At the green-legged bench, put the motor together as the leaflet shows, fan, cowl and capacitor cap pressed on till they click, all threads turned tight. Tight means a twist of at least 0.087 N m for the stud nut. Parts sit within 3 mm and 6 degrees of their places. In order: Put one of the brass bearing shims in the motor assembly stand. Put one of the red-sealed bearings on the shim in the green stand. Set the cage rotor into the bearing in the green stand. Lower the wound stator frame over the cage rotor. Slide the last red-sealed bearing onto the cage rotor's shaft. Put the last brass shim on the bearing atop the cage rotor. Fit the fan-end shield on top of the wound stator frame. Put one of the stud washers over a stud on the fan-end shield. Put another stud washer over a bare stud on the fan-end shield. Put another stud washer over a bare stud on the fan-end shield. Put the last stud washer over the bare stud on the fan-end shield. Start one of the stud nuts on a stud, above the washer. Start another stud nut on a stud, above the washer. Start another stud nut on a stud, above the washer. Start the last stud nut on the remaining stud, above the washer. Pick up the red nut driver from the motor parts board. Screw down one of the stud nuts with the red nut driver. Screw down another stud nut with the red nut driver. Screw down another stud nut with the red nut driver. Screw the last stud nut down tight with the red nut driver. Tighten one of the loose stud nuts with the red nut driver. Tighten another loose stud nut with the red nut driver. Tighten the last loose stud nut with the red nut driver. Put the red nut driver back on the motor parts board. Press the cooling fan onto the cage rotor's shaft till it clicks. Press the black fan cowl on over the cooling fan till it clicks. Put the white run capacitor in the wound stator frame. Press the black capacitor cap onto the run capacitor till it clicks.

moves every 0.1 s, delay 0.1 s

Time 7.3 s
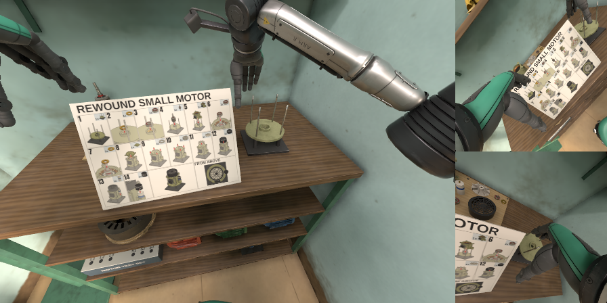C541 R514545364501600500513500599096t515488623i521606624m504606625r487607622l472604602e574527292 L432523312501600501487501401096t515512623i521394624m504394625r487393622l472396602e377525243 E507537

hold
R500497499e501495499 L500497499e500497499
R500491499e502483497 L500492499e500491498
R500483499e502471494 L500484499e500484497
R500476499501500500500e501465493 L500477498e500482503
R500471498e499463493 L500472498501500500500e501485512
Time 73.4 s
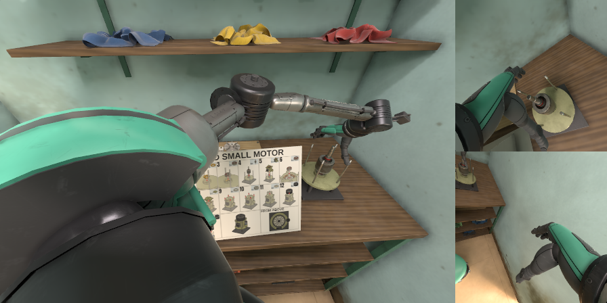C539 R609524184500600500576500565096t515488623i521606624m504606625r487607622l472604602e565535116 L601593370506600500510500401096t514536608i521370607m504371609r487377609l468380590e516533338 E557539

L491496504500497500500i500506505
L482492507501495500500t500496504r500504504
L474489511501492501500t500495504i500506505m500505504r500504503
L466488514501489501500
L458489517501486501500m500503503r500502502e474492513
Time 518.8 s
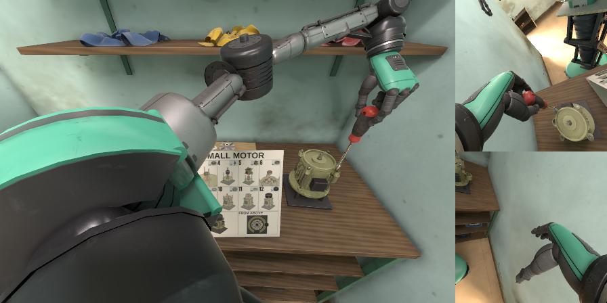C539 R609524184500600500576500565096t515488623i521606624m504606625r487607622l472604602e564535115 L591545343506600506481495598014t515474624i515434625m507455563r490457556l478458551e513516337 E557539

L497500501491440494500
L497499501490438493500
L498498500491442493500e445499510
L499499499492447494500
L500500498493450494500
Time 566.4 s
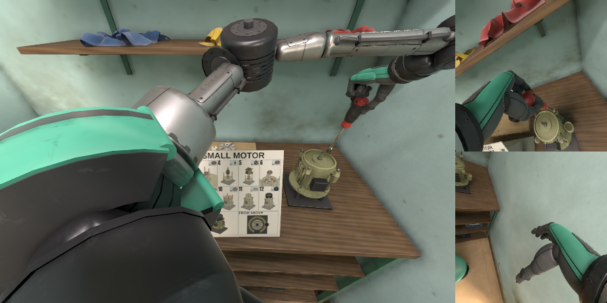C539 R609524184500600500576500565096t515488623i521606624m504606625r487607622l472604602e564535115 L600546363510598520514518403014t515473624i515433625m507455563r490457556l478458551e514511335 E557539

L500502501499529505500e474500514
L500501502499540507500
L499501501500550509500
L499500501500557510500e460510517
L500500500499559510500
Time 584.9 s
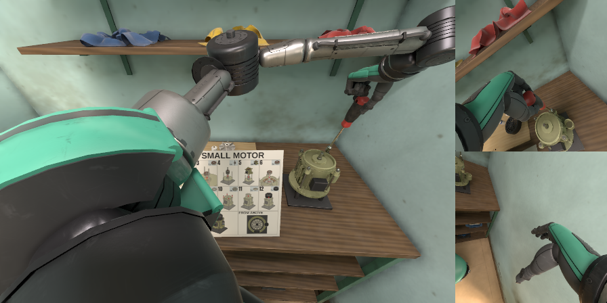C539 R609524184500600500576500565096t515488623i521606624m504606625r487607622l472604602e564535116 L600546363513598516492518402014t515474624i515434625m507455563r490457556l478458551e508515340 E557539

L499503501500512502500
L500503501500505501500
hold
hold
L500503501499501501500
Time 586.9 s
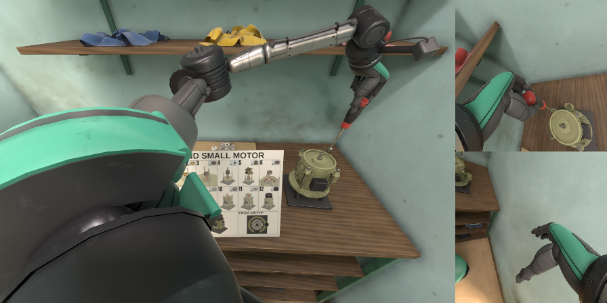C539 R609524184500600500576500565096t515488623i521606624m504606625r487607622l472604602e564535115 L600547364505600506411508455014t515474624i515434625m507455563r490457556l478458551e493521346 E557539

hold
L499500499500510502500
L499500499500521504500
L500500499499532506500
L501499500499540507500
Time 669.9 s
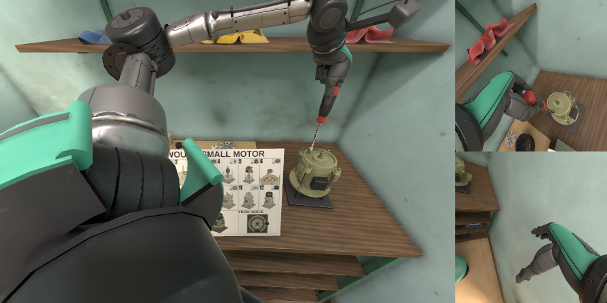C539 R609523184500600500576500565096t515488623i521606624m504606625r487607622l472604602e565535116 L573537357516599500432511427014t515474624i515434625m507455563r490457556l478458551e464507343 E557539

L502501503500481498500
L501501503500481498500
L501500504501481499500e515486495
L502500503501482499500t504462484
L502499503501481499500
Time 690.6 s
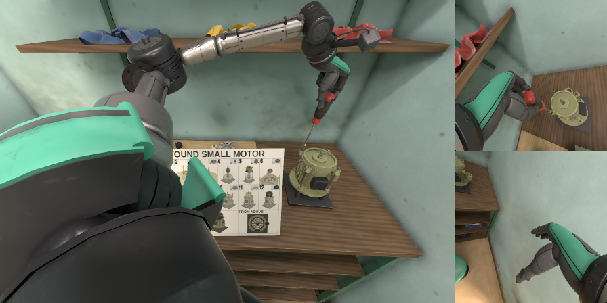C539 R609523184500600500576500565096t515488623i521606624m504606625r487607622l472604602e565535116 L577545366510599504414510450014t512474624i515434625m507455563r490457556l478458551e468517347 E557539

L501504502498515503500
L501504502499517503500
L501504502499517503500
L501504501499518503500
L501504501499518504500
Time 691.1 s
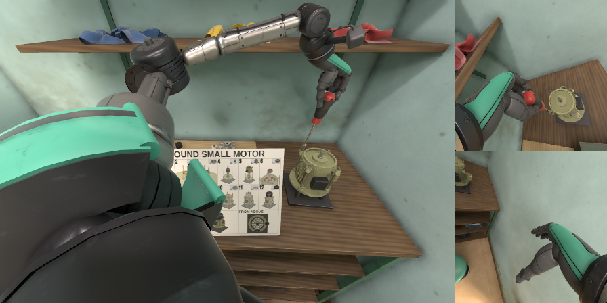C539 R609523184500600500576500565096t515488623i521606624m504606625r487607622l472604602e565535116 L577545366506600501405506470014t512474624i515434625m507455563r490457556l478458551e470518347 E557539

L501504501500518504500
L501504501500518504500
L500504501500518503500
L501504501499518503500
L501504501499518504500
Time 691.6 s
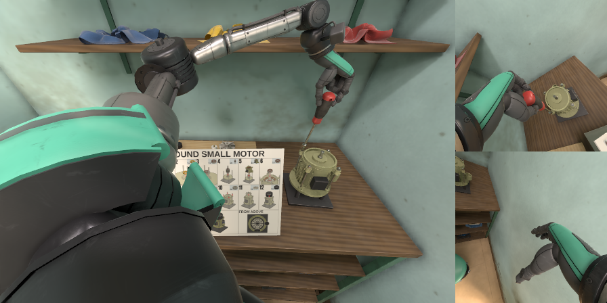C539 R609523184500600500576500565096t515488623i521606624m504606625r487607622l472604602e565535116 L577545366501600500400501498014t512474624i515434625m507455563r490457556l478458551e475518348 E557539

L501503501499518504500
L501503501500518504500
L501503501500515503500
hold
L500504501499503501500
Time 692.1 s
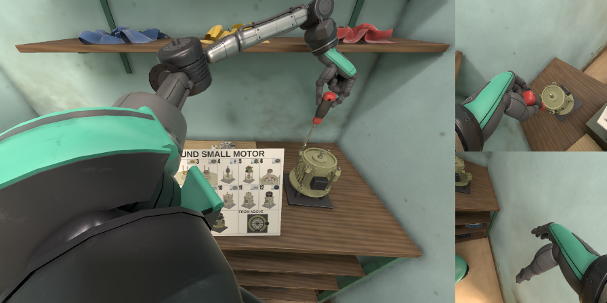C539 R609523184500600500576500565096t515488623i521606624m504606625r487607622l472604602e565535116 L577545366496600501404496529014t512474624i515434625m507455563r490457556l478458551e483518347 E557539

L499503501
hold
L500499500500499500500
L499498499500497500500
L498497498499489498500
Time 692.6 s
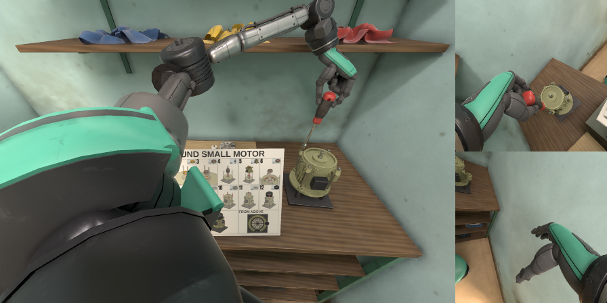C539 R609523184500600500576500565096t515488623i521606624m504606625r487607622l472604602e565535116 L577545366495600501406495533014t512474624i515434625m507455563r490457556l478458551e484518347 E557539

L497497499499474495500
L497497499500460493500
L497498499500451491500
L498499498500448490500e474498498
L499500498500447490500
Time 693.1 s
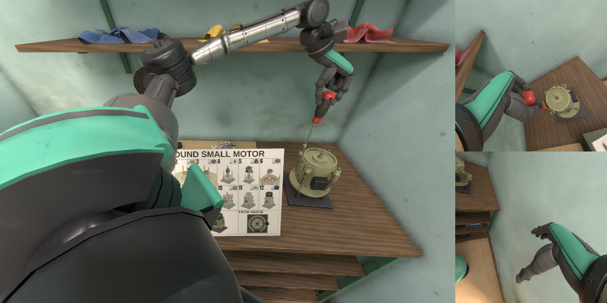C539 R609523184500600500576500565096t515488623i521606624m504606625r487607622l472604602e565535116 L576544366504600500401504483014t512474624i515434625m507455563r490457556l478458551e471519348 E557539

L500500498500446490500
L500500499500443490500
L499500499500441490500e529482497
L499499499500440490500
L500499499500440490500
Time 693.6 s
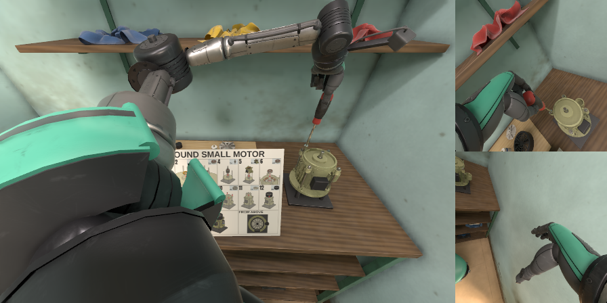C539 R609523184500600500576500565096t515488623i521606624m504606625r487607622l472604602e565535116 L576544366518598509459516410014t512474624i515434625m507455563r490457556l478458551e473515347 E557539

L501500498500440491500e559484488
L501500498500444492500e555479482
L500499498501463495500
L499499499501484499500e516490491
hold
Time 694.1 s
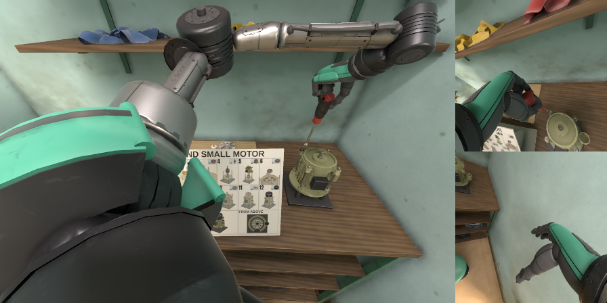C539 R609523184500600500576500565096t515488623i521606624m504606625r487607622l472604602e565535116 L576544365517595526549515414014t512474624i515434625m507455563r490457556l478458551e496507341 E557539

L498499500
L499499500499501501500
L500501500499508502500
L500504500499515504500
L500504500500519504500
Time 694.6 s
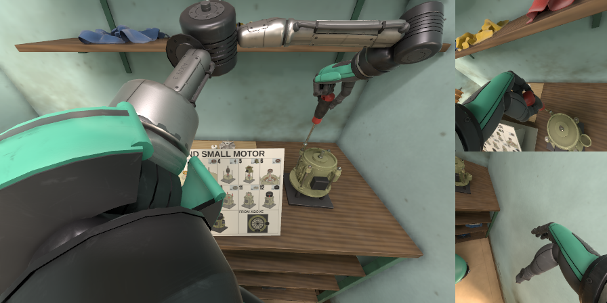C539 R609523184500600500576500565096t515488623i521606624m504606625r487607622l472604602e565535116 L576544365516595526551515415014t512474624i515434625m507455563r490457556l478458551e496506340 E557539

L499503500500520504500
L499503501500521504500
L499503501499520503500
L500503501499513502500
hold
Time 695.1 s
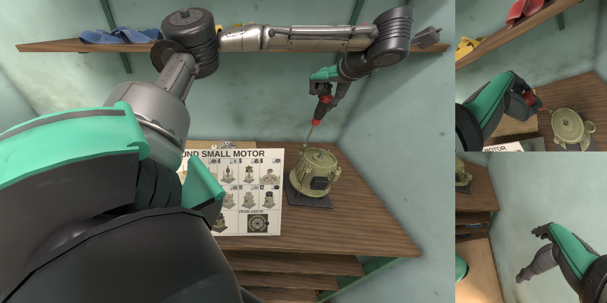C539 R609523184500600500576500565096t515488623i521606624m504606625r487607622l472604602e565535116 L576545366517596521518518403014t512474624i515434625m507455563r490457556l478458551e487508344 E557539

hold
L502503502500511502500
L502503503500525504500
L501504504500539507500e465511506
L500504503500549509500e461514505
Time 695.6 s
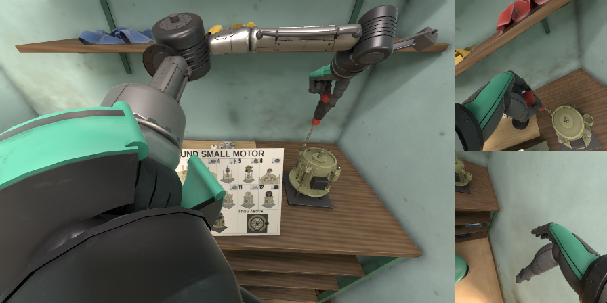C539 R609523184500600500576500565096t515488623i521606624m504606625r487607622l472604602e565535116 L576545366518597517494518402014t512474624i515434625m507455563r490457556l478458551e481510345 E557539

L500504503499555510500t505462483i507536483e464517504
L501505503499556510500e473515502
L502505503499554509500
L502505503499552509500
L502505503499552509500
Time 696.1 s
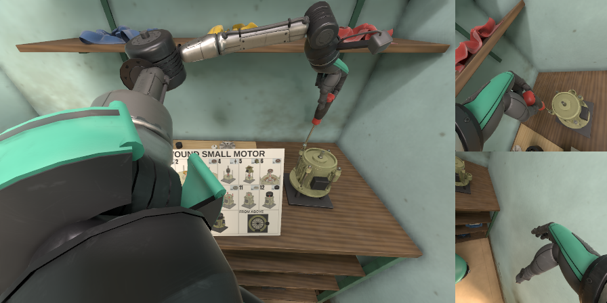C539 R609523184500600500576500565096t515488623i521606624m504606625r487607622l472604602e565535116 L577545366510599504417511445014t512474624i515434625m507455563r490457556l478458551e468516347 E557539

L503505503499553509500
L503505502499547508500
L502505501499538507500
L501502501499523504500
L500498500499508502500
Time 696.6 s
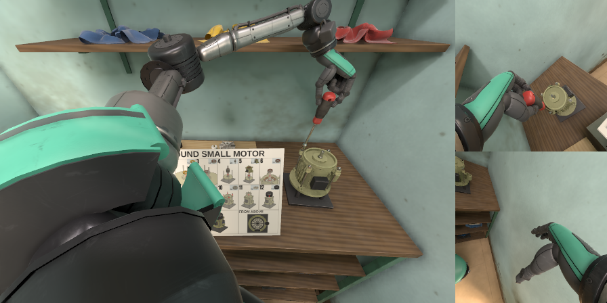C539 R609523184500600500576500565096t515488623i521606624m504606625r487607622l472604602e565535116 L577545366498600502403497524014t512474624i515434625m507455563r490457556l478458551e480517347 E557539

L499496500499488498500e489496500
L498496500500470495500e472496500
L497497499500457492500e463498499
L497498498500451491500
L498499498500449490500
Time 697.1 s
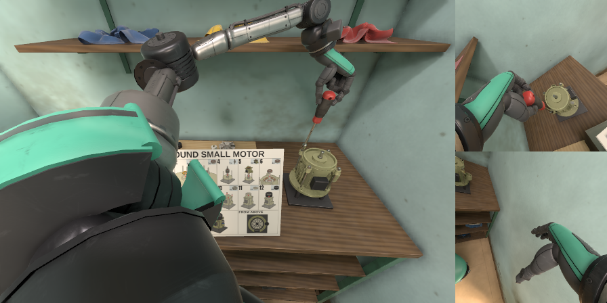C539 R609523184500600500576500565096t515488623i521606624m504606625r487607622l472604602e565535115 L577544366501600501400501497014t511473624i515434625m507455563r490457556l478458551e473516347 E557539

L499499499500448490500t508462483
L500500499500447491500
L500500499500445491500e518484497
L500499499500442490500
L499499499501440490500
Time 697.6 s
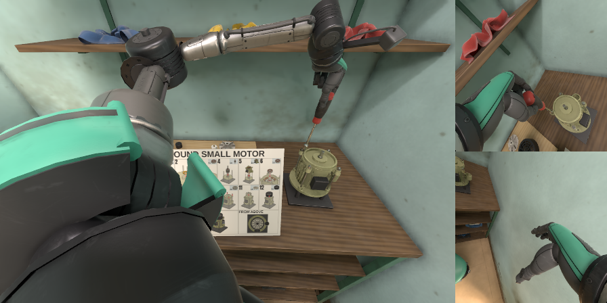C539 R609523184500600500576500565096t515488623i521606624m504606625r487607622l472604602e565535116 L576544366515599507443515419014t511473624i515434625m507455563r490457556l478458551e470513346 E557539

L500499499501440491500e554480490
L501500499500440491500
L501500498500445492500e555485482
L500501498500465495500
Lt509462483
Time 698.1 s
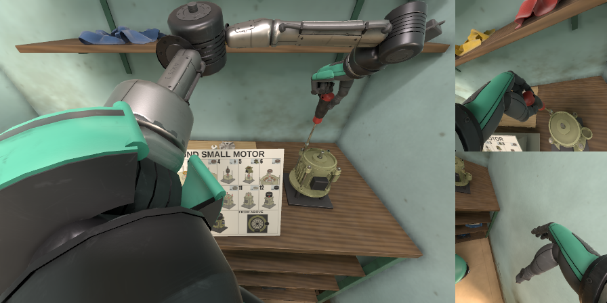C539 R609523184500600500576500565096t515488623i521606624m504606625r487607622l472604602e565535116 L576544366517596524541515410014t511473624i515434625m507455563r490457556l478458551e494505341 E557539

L498499500500497501500
hold
hold
L500500499
hold
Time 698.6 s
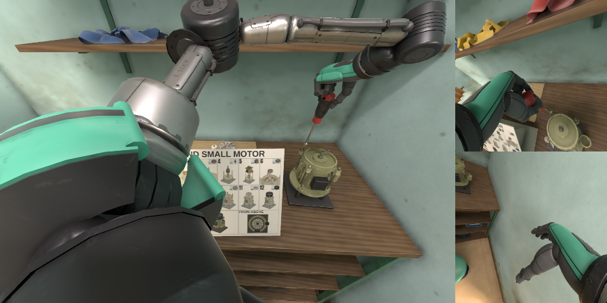C539 R609523184500600500576500565096t515488623i521606624m504606625r487607622l472604602e565535116 L576544366515595526552515416014t512474624i515434625m507455563r490457556l478458551e498504339 E557539

L500502499500505501500
L499505499500513502500
L498505500500518503500
L498504500500520504500
L499504501500520504500
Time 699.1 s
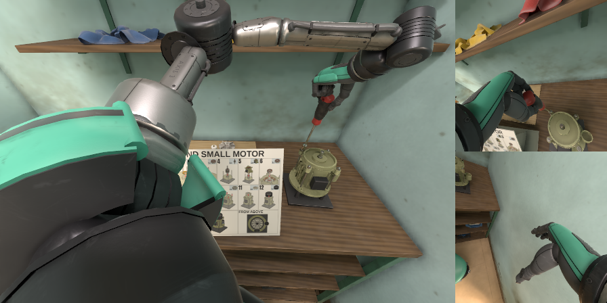C539 R609523184500600500576500565096t515488623i521606624m504606625r487607622l472604602e565535116 L576545365516596524539517409014t513474624i515434625m507455563r490457556l478458551e494505341 E557539

L500503502500521504500
L501503502500516503500
hold
L500503501
hold
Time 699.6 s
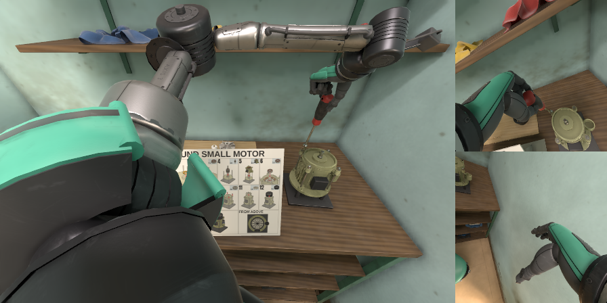C539 R609523184500600500576500565096t515488623i521606624m504606625r487607622l472604602e565535116 L576545365517596521511519402014t513474624i515434625m507455563r490457556l478458551e486506343 E557539

hold
L500503502499508502500
L499503504498519504500
L499503505498533506500e467510506
L499503504499546508500e460515506
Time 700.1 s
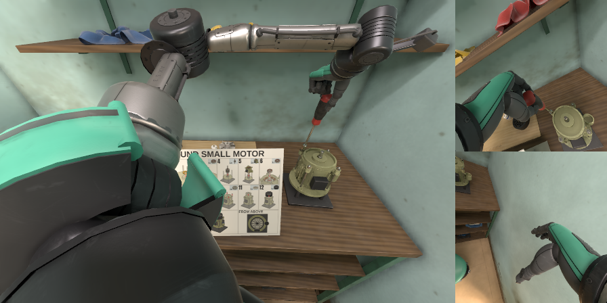C539 R609523184500600500576500565096t515488623i521606624m504606625r487607622l472604602e565535116 L576545366517597517493518402014t513474624i515434625m507455563r490457556l478458551e483508345 E557539

L500503503499554509500e461518505
L500503503499556510500
L501503503500555510500
L502503502500553509500
L503503502499552509500
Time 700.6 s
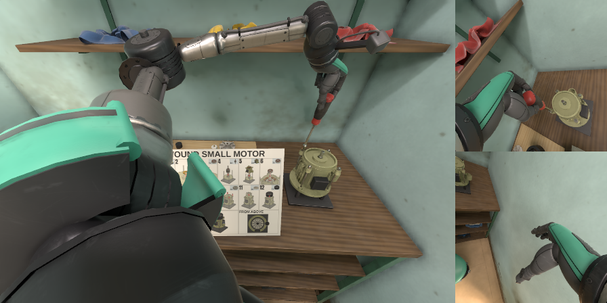C539 R609523184500600500576500565096t515488623i521606624m504606625r487607622l472604602e565535116 L576545366510599505421511439014t514474624i515434625m507455563r490457556l478458551e468515346 E557539

L502503502499552509500e520501502
L502503502499550509500
L502503501499543507500
L502502501498530505500
L500499500
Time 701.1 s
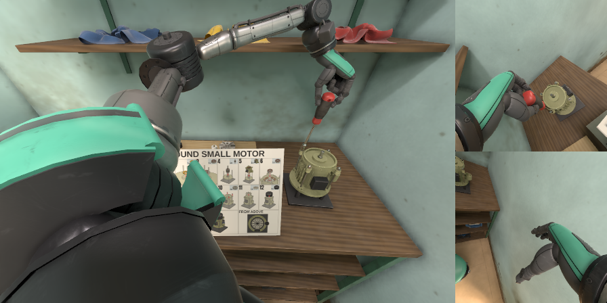C539 R609523184500600500576500565096t515488623i521606624m504606625r487607622l472604602e565535116 L577545366497600502403497525014t514474624i515434625m507455563r490457556l478458551e478516347 E557539

L499496500499496500500
L498495500500476496500e478497500
L497496500500461493500e466496499
L497498499500453492500
L498498498500450491500t505462483
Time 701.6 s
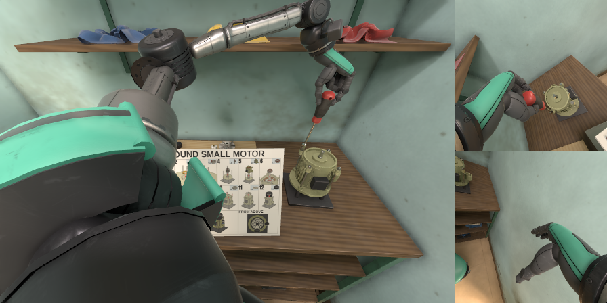C539 R609523184500600500576500565096t515488623i521606624m504606625r487607622l472604602e565535116 L576544366502600501400502495014t514474624i515434625m507455563r490457556l478458551e474515347 E557539

L499499498500449491500
L500499499501448490500
L500500499501446491500
L500499499500443490500e525481496
L499499499500441490500
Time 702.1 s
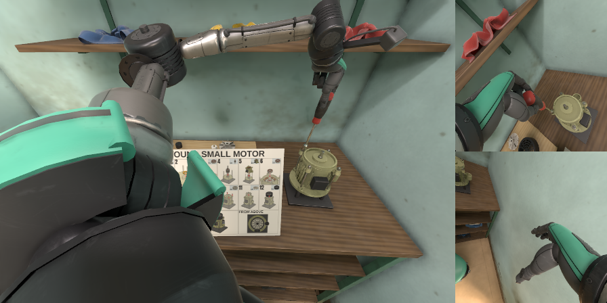C539 R609523184500600500576500565096t515488623i521606624m504606625r487607622l472604602e565535116 L576544366514599506436514424014t513474624i515434625m507455563r490457556l478458551e469513346 E557539

L499499499501440490500e549476490
L500499499501440491500
L501499498501440491500
L501500498500456494500e545493486
L501500498500479498500
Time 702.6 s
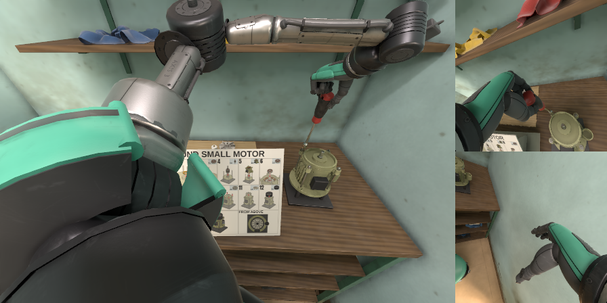C539 R609523184500600500576500565096t515488623i521606624m504606625r487607622l472604602e565535116 L576544366517595525543515411014t513474624i515434625m507455563r490457556l478458551e492504341 E557539

hold
hold
hold
hold
L500502500500505501500
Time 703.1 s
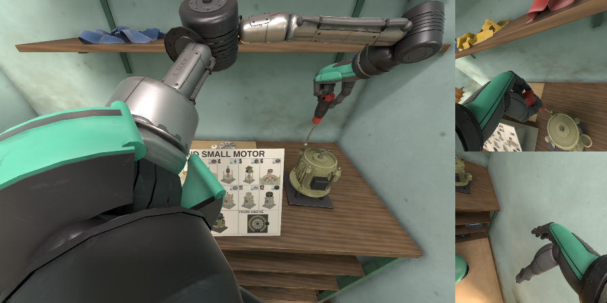C539 R609523184500600500576500565096t515488623i521606624m504606625r487607622l472604602e565535116 L576544366515595526552515416014t513474624i515434625m507455563r490457556l478458551e498503339 E557539

L499505499501513502500
L498506500501519503500
L498505501500520504500
L498504501499520504500
L499504502500520504500
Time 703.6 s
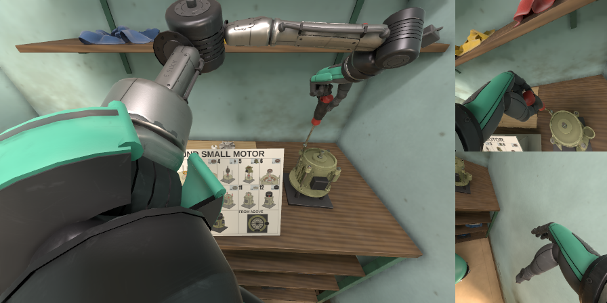C539 R609523184500600500576500565096t515488623i521606624m504606625r487607622l472604602e565535116 L576545366517596523528518406014t513474624i515434625m507455563r490457556l478458551e491504342 E557539

L500504502500515503500
L501504502
hold
hold
L500503502499512502500
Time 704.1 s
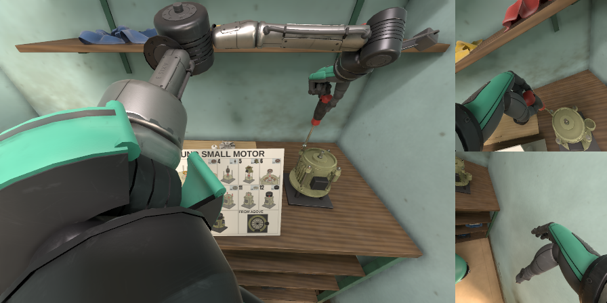C539 R609523184500600500576500565096t515488623i521606624m504606625r487607622l472604602e565535116 L576545366517596520511519402014t513474624i515434625m507455563r490457556l478458551e485506343 E557539

L501503504499526504500
L500503504499540507500e463514507
L500504503499549509500e461515505
L500504503499555510500t504462484e464518504
L501504502499556510500e474517503
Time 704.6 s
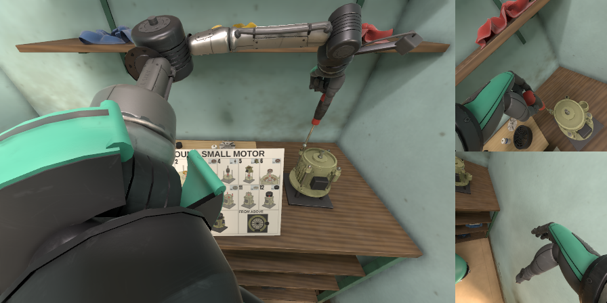C539 R609523184500600500576500565096t515488623i521606624m504606625r487607622l472604602e565535116 L576545366516598510453516413014t513474624i515434625m507455563r490457556l478458551e474510345 E557539

L502504503499554509500
L502504503499552509500
L502504503499552509500
L502504502499553509500
L502504502499548508500
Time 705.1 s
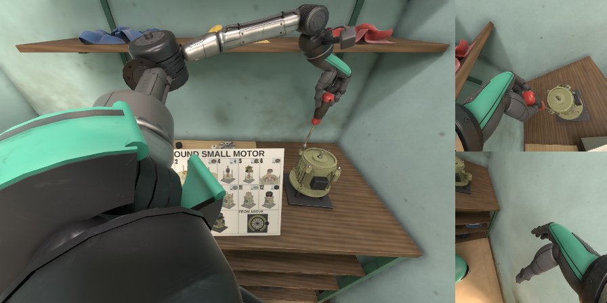C539 R609523184500600500576500565096t515488623i521606624m504606625r487607622l472604602e565535116 L576545366503600501401503487014t512474624i515434625m507455563r490457556l478458551e469515347 E557539

L502504501499539507500e532498499
L501501501499523504500e521496498
L500497501500507502500
L499495501500487498500t506462483
L498495499500470495500
